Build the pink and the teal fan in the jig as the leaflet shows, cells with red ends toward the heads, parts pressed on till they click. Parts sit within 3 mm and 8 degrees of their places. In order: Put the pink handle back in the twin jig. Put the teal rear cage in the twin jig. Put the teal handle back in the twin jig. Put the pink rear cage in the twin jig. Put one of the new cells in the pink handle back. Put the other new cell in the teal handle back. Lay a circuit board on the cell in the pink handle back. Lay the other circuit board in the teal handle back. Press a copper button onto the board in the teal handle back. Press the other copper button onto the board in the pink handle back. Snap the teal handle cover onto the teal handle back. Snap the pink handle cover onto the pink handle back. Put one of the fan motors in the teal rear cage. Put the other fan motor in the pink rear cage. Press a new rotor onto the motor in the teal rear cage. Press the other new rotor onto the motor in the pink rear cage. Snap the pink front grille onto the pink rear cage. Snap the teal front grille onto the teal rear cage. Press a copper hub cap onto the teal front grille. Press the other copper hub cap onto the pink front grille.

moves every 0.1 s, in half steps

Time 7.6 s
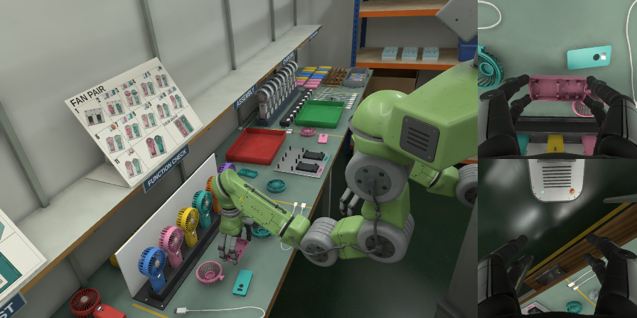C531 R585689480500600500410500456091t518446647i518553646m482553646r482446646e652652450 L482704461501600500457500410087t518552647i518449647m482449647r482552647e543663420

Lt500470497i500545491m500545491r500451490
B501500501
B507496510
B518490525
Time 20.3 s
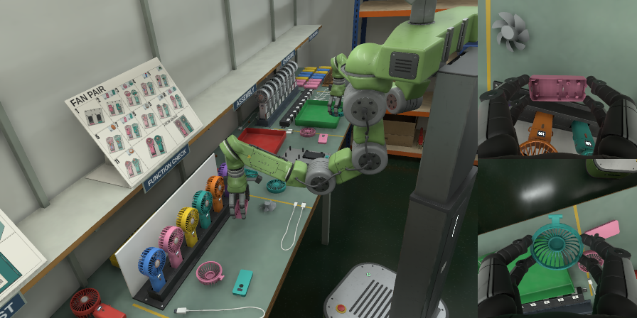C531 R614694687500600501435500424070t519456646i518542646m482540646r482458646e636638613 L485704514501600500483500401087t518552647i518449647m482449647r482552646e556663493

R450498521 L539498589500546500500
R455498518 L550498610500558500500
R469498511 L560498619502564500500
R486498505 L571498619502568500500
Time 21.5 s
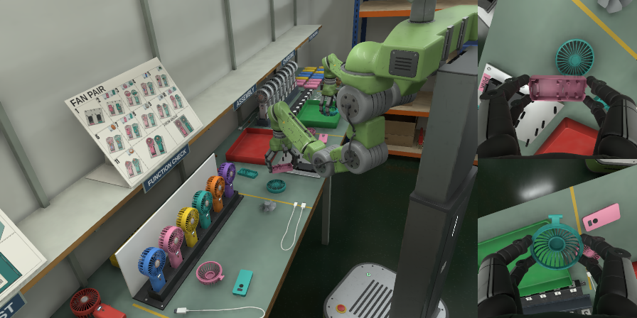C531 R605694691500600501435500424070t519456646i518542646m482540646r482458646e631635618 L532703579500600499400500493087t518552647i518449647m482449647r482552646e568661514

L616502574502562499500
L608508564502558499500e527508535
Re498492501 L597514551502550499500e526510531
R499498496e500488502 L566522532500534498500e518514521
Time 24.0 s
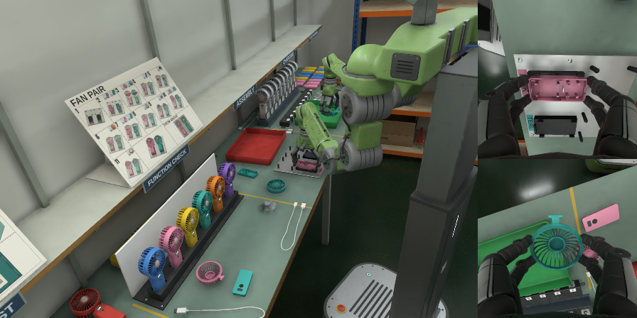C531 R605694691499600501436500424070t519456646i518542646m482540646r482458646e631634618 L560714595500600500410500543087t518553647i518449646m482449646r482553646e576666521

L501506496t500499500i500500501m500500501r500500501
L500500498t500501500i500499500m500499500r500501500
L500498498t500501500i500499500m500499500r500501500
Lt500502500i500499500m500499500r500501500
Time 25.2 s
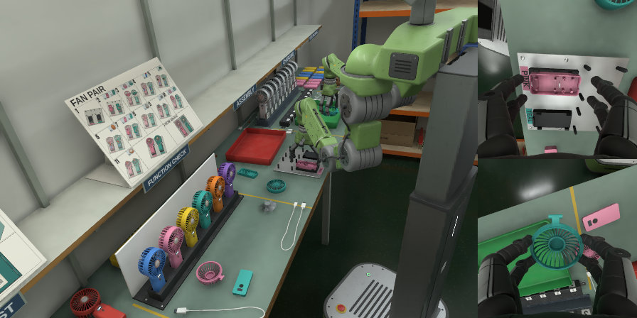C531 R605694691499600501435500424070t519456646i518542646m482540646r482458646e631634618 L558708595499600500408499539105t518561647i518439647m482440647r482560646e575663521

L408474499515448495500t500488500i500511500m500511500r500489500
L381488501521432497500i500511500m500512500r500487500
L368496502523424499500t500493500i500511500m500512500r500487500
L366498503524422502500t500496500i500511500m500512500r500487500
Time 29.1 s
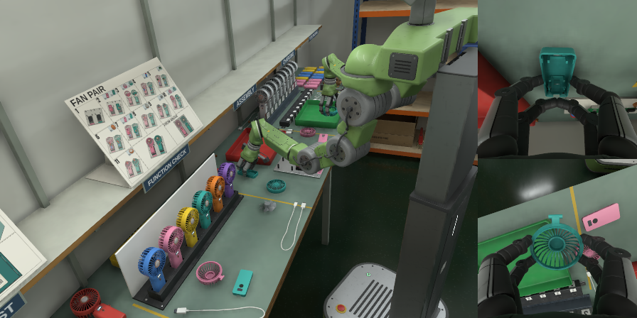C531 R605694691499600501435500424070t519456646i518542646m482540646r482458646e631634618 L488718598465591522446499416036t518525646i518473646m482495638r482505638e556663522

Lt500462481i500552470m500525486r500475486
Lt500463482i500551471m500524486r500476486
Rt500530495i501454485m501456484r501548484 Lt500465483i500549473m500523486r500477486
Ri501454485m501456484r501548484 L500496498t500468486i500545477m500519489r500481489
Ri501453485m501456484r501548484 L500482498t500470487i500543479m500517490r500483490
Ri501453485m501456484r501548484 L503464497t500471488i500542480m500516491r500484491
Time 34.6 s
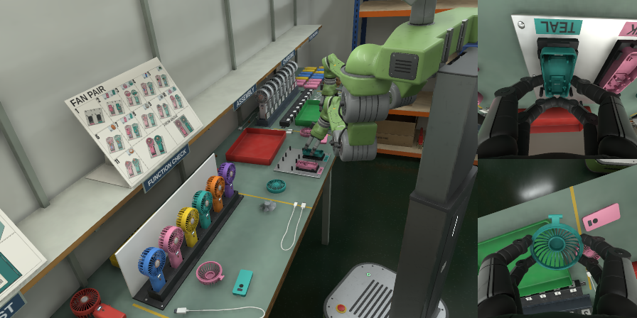C531 R605694691499600501435500424070t519456647i518542646m482540646r482458646e631634618 L567712621462591514458496409037t519526647i518473646m482494641r482506641e586658535

Ri502454485m502456484r502548484
Ri502454485m502456484r502548484
Ri502454485m502456484r502548484
Ri502454485m502456484r502548484
Ri502454485m502456484r502548484 L499506496
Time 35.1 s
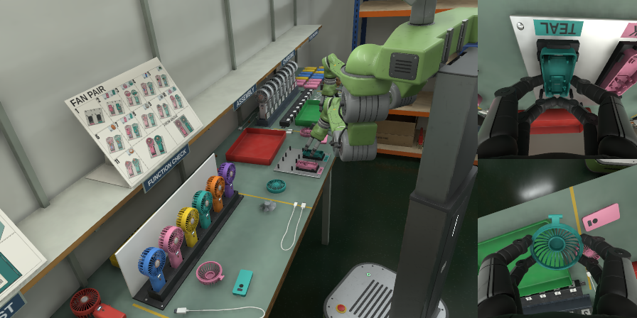C531 R605694691499600501435500424070t519456647i518542646m482540646r482458646e631634618 L567712621462591514458497409037t519526647i518473646m482494641r482506641e586658534

Ri502454485m502456484r502548484 L497514493
Ri502454485m502456484r502548484 L498524491
Ri502454485m502456484r502548484 L496532491
Ri502454485m502456484r502548484 L496536491t500475491i500534487m500510495r500490495
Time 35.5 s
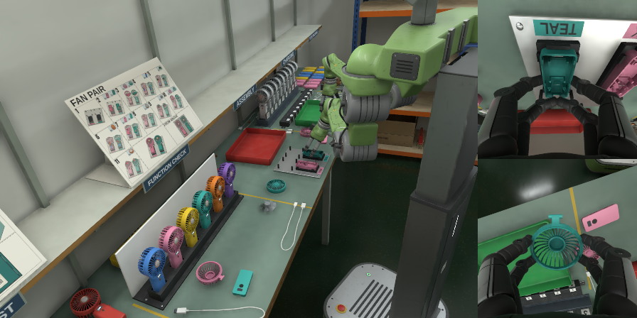C531 R605693691499600501436500424070t519456647i518542646m482540646r482458646e631634618 L567713621462591515458498409036t518526647i518473645m482494641r482506641e586658534

Ri502454485m502456484r502548484 L496536491t500473490i500536486m500512494r500488494
Ri502454485m502456484r502548484 Lt500472488i500539484m500514492r500486492
Ri502454485m502456484r502548484 Lt500471488
Ri502454485m502456484r502548484 Lr500486492
Ri502454485m502456484r502548484 L498524491495500503500t500485496i500521495m500507497r500493497
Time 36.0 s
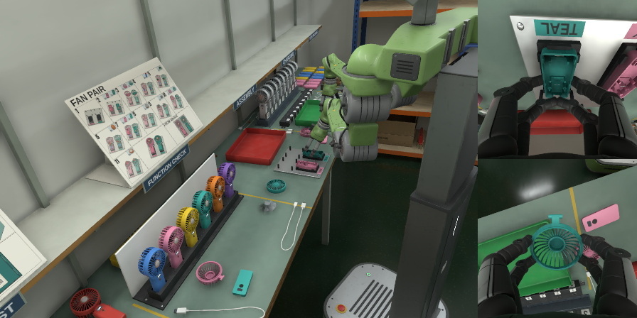C531 R605694691499600501436500424070t519456647i518542646m482540646r482458646e631634618 L567713621463591516459499409036t518526646i518474645m482495640r482505640e586658534

Ri502454485m502456484r502548484 L499506494t500500501i500500501m500500501r500500501
Ri502454485m502456484r502548484 L501498496t500501500m500499500r500501500
Ri502454485m502456484r502548484 L501498496t500501500i500499500m500499500r500501500
Ri502454485m502456484r502548484 Lt500501499i500499499m500498499r500502499
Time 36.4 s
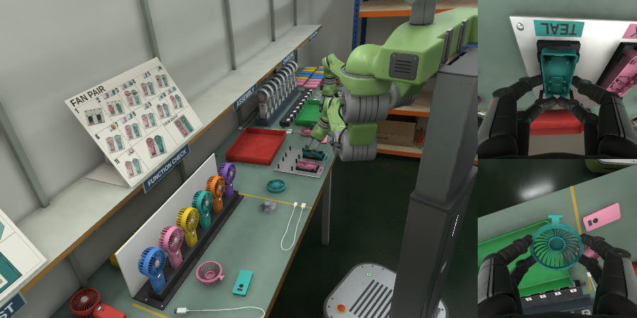C531 R605694692500600500435500424070t519456647i518542646m482540646r482458646e631634618 L567713621462592513459496409041t518528647i518472646m482493641r482507641e586658535

Ri502454485m502456484r502548484 Lt500502500i500498500m500498500r500502500
Ri502454485m502456484r502548484 Lt500508499i500491500m500484503r500516503
Ri502454485m502456484r502548484 Lt501509500i500488501m500477505r500523505
Ri502454485m502456484r502548484 L499490498t501505500i500491501m500478505r500522505
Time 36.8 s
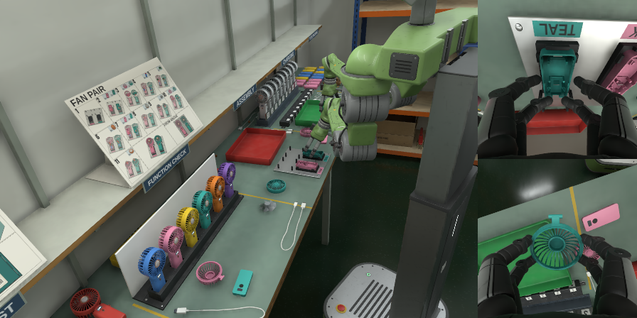C531 R605694691499600501435500424070t519456647i518542646m482540646r482458646e631634618 L567713620461591514459496409054t518535646i518464646m482481644r482519644e587658534

Ri502454485m502456484r502548484 L499476498i500498501m500485503r500515503
R494498490i502454485m502456484r502548484 L497452495t500499500i500503500
R487498478500498500500i502454485m502456484r502548484 L493428488500500498500i500505500r500504500
R469500456500496500500i502454485m502456484r502548484 L478410470499500496500t500505500i500498500m500492500r500508500
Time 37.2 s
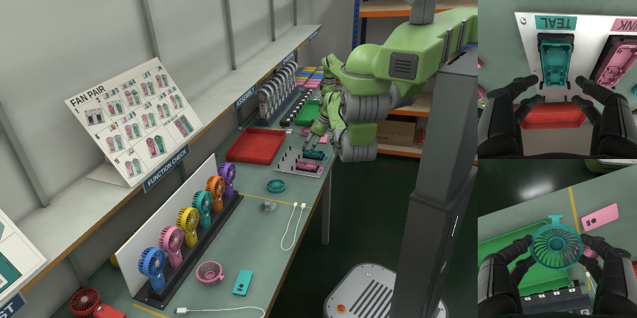C531 R604694690500600501436500423070t519456647i518542646m482540646r482458646e630635616 L567704620462591514458496409057t519536646i518463647m482466647r482534647e586656534

R448502434500492500500i502454485m502456484r502548484 L457402447497500493500t500511500i500491500m500487500r500513500
R429506416500490500500i502454485m502456484r502548484 L435408425496502491500t500516500i500484500m500483500r500517500
R418508405500488500500i502454485m502456484r502548484 L422424412494502490500t500514500i500485500m500485500r500515500
R411510397498488500500i502454485m502456484r502548484 L415440406493502488500
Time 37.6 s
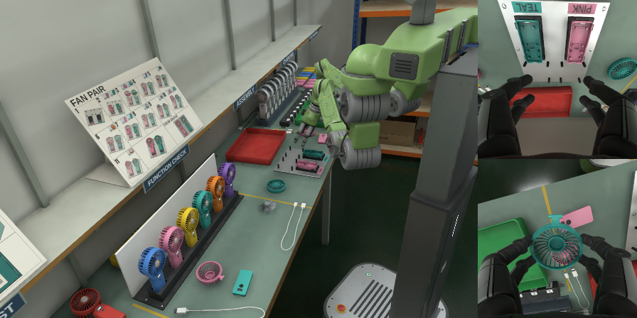C531 R590695675499600501441500419070t519456647i518542646m482540646r482458646e626641606 L556686607467594513457497410084t519550647i518450647m482451647r482549647e581654526

R409510397498488500500i502454485m502456484r502548484 L412454403491500488500
R409510397500488500500i502454485m502456484r502548484 L408462400493500488500
R411510397500488500500i502454485m502456484r502548484 L409470399493500488500
R412508395498488500500i502454485m502456484r502548484 L407474398493500488500
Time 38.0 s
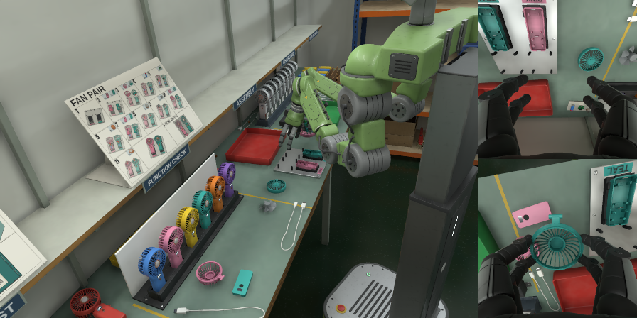C531 R572697654500600501448501415070t519456647i518542646m482540646r482458646e621646594 L538678587476597509456498410092t519554647i518446647m482446647r482554647e574651515

R412510395498488500500i503454485m502456484r502548484 L404478400492500490500
R414514402498488501500i503454485m503456484r502548484e467504464 L402480401494500490500
R424522412500488502500i503454485m503456484r503548484e470504468 L400482403494500490500e482490481
R443526435500492502500i503454485m503456484r503548484 L401480405496498493500
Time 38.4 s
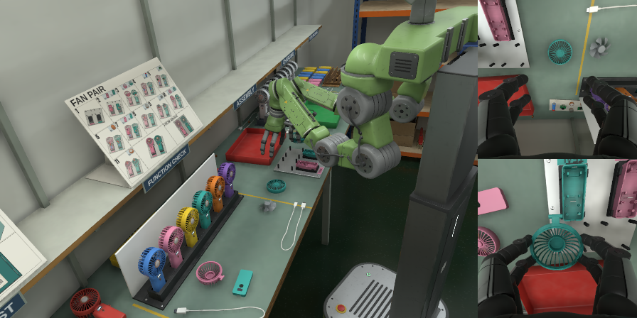C531 R554700634500600501456501410070t519456647i518542646m482540646r482458646e614647586 L518674567484599506455498411092t519554647i518446647m482446647r482554647e568648508

R468532460i503454485m503456484r503548484 L398478408495496495500
R487522485500498502500i503454485m503456484r503548484 L400476411497496497500
R497512495i503454485m503456484r503548484 L402478409499496498500
Ri503454485m503456484r503548484 L408482402500494500500
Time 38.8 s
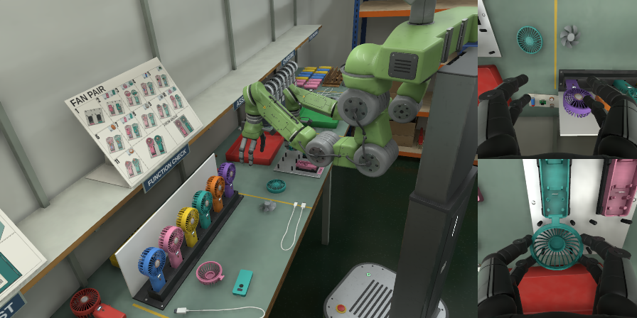C531 R549706629500600500458500409070t519456647i518542646m482540646r482458646e612649584 L497670549488599504457498410092t519554647i518446647m482446647r482554647e559643504

Ri503454485m503456484r503548484 L416488394501492502500
Ri503454485m503456484r503548484 L430498385
Ri503454485m503456484r503548484 L445506376500496502500e484508461
Ri503454485m503456484r503548484 L458514373e489512458
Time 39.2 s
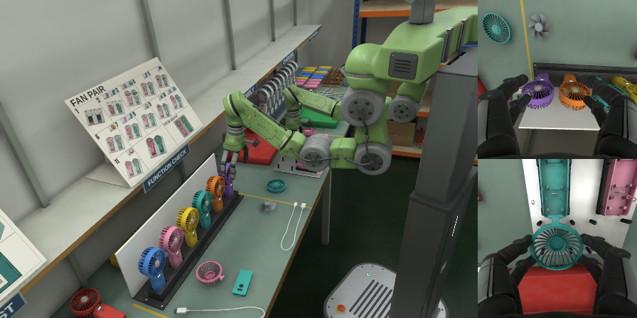C531 R549705629500600500458500409070t519456647i518542646m482540646r482458646e613649584 L483669529487599505460499408092t519554647i518446647m482446647r482554647e553643497

Ri503454485m503456484r503548484 L467520371e493514459
Ri503454485m503456484r503548484 L471526370498500500500e491514459
Ri503454485m503456484r503548484 L473532370499502498500e489508460
Ri503454485m503456484r503548484 L474540375497502497500e484506461
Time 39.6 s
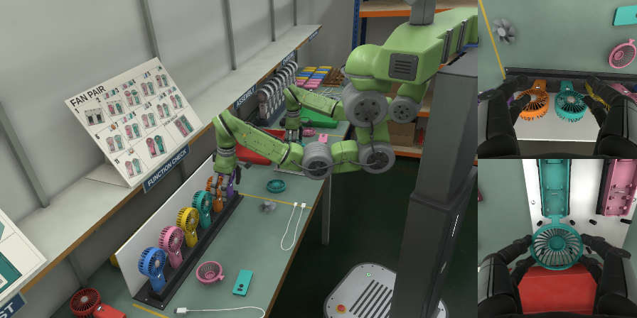C531 R549705629500600500458500409070t519456647i518542646m482540646r482458646e613650584 L475675499488599505460500408092t519554647i518446647m482446647r482554647e551645489

Ri503454485m503456484r503548484 L473546377497504497500e482508463
Ri503454485m503456484r503548484e498498501 L473554379497506495500e470520462
Ri503454485m503456484r503548484 L470560382495508495500
Ri503454485m503456484r503548484 L466568389495508495500
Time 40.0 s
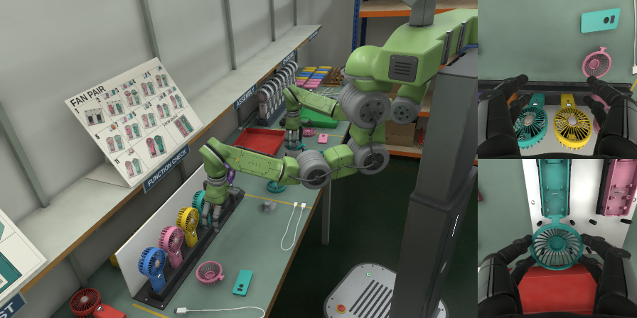C531 R549705629500600500458500409070t519456647i518542646m482540646r482458646e613649584 L469686474493600504457500410092t519554647i518446647m482446647r482554647e546648481

Ri503454485m503456484r503548484 L463574395495510495500
Ri503454485m503456484r503548484 L464578407495512495500
Ri503454485m503456484r503548484 L465576422493512494500
Ri503454485m503456484r503548484 L470564444493510496500
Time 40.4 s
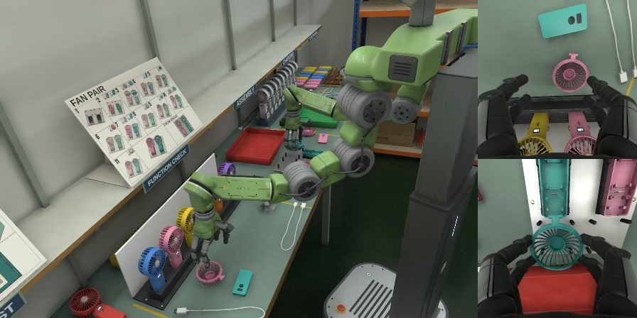C531 R549705629500600500458500409070t519456647i518542646m482540646r482458646e613649584 L462700456498600503451501413092t519554647i518446647m482446647r482554647e536652473

Ri503454485m503456484r503548484 L480546464494508499500
Ri503454485m503456484r503548484 L490526483
Ri503454485m503456484r503548484 L497510495
Ri503454485m503456484r503548484 L500500500
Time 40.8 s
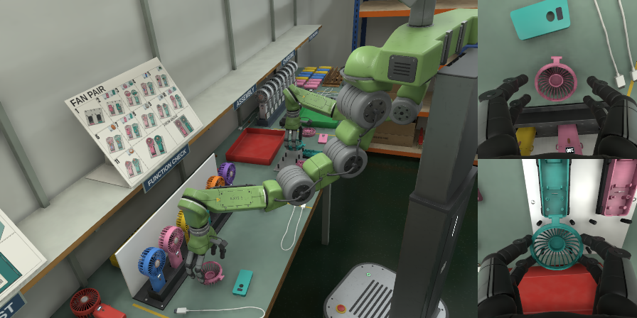C531 R549705629500600500458500409070t519456647i518542646m482540646r482458646e613649584 L458708449500600500447500415092t519554647i518446647m482446647r482554647e532653470

Ri503454485m503456484r503548484
Ri503454485m503456484r503548484
R502498499i503454485m503456484r503548484
Ri503454485m503456484r503548484
Ri503454485m503456484r503548484 L503496503
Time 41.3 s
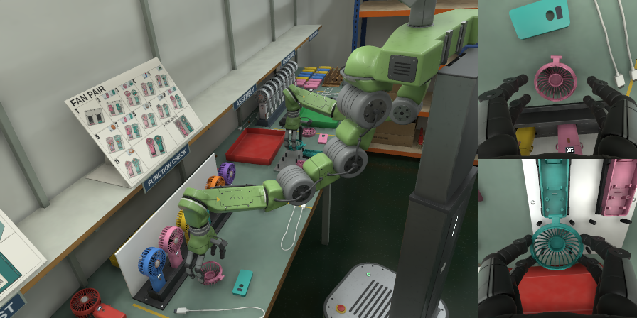C531 R549705629500600500458500409070t519456647i518542646m482540646r482458646e613649584 L458709449499600500447499415092t519554647i518446647m482446647r482554647e532653470

Ri503454485m503456484r503548484
Ri503454485m503456484r503548484
Ri503454485m503456484r503548484
Ri503454485m503456484r503548484
Ri503454485m503456484r503548484 L502500500
Ri503454485m503456484r503548484 L501506502
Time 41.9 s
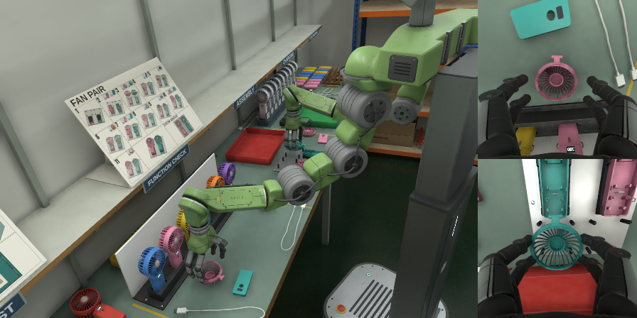C531 R549705629500600500458500409070t519456647i518542646m482540646r482458646e613649584 L458708449499600499447499415092t519554647i518446647m482446647r482554647e532653471

Ri503454485m503456484r503548484 L501516504500500498500
Ri503454485m503456484r503548484 L501524502
Ri503454485m503456484r503548484 L501528502
Ri503454485m503456484r503548484 L504526501
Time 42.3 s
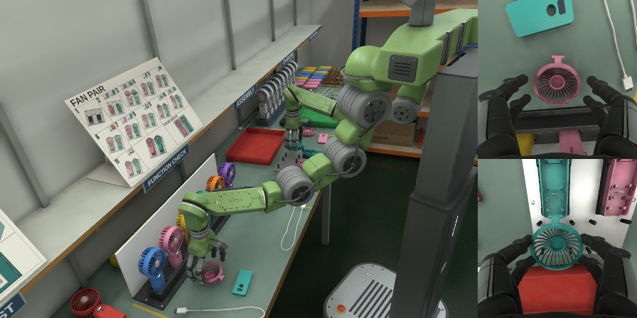C531 R549705629500600500458500409070t519456647i518542646m482540646r482458646e613649584 L458713450501600500447500415092t519554647i518446647m482446647r482554647e532654471

Ri503454485m503456484r503548484 L504520501
Ri503454485m503456484r503548484 L502510499500502500500
Ri503454485m503456484r503548484 L502502500
Ri503454485m503456484r503548484
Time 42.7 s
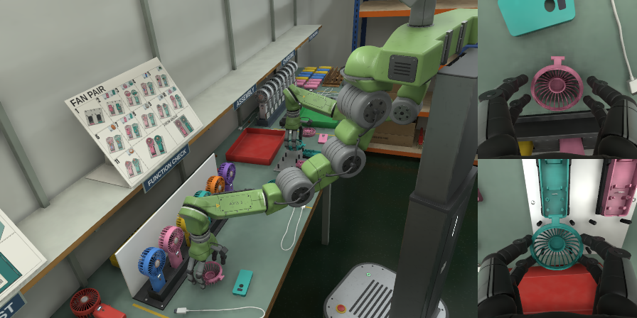C531 R549705629500600500458500409070t519456647i518542646m482540646r482458646e613649584 L458716450501600500446500416092t519554647i518446647m482446647r482554647e532655471

Ri503454485m503456484r503548484 Lt500494500i500502500m500502500r500497500
Ri503454485m503456484r503548484 Lt500488500i500508500m500508500r500492500
Ri503454485m503456484r503548484 Lt500486500i500511500m500512500r500488500
Ri503454485m503456484r503548484 Lt500492500i500511500m500512500r500488500
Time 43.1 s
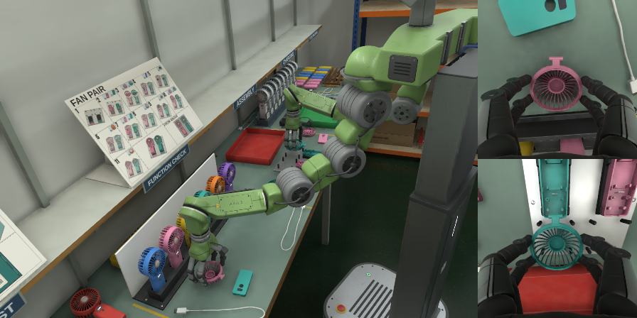C531 R549705629500600500458500409070t519456647i518542646m482540646r482458646e613649584 L458716450501600500446500416074t519543647i518453647m482454647r482545647e532655471

Ri503454485m503456484r503548484 Lt500501500i500505500m500505500r500495500
Ri503454485m503456484r503548484 Lt500507500i500501500m500501500r500499500
Ri503454485m503456484r503548484 Lt500494500i500518498m500518498r500482498
Ri503454485m503456484r503548484 Lt500479497i500537492m500537492r500463491
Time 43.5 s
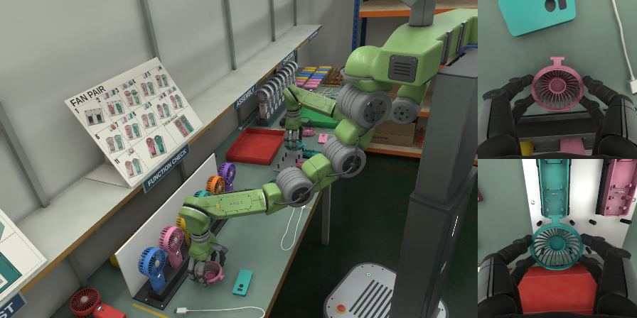C531 R549705629500600500458500409070t519456647i518542646m482540646r482458646e613649584 L458716450501600500446500416072t519545647i518457647m482457646r482544647e532655471

Ri503454485m503456484r503548484 Lt500468493i500548484m500548484r500450483
Ri503454485m503456484r503548484 Li500545485m500546485
Ri503454485m503456484r503548484 Li500545486
Ri503454485m503456484r503548484
Ri503454485m503456484r503548484
Ri503454485m503456484r503548484
Ri503454485m503456484r503548484
R502500500i503454485m503456484r503548484
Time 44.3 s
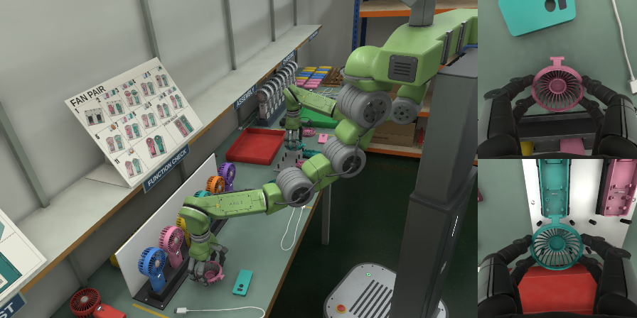C531 R549705629500600500458500409070t519456647i518542646m482540646r482458646e613649584 L458716450501600500446500416069t519543646i518458646m482459646r482543646e532655471

R501510502500500498500i503454485m503456484r503548484
R501522504i503454485m503456484r503548484
R501532502t499530495i503454485m503456484r503548484
R504534501i503454485m503456484r503548484
